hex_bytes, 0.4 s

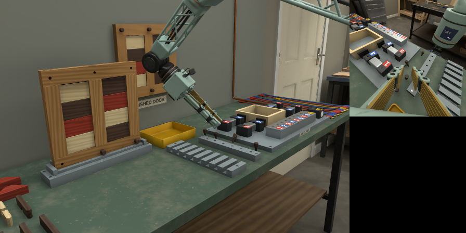R 150 342 1112, 68 71 -21, -29 0 -96, 30. Base. Camera 412, -1 28 96, 100 3 0

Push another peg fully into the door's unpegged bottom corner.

7DC7FA830800800800D47800800800
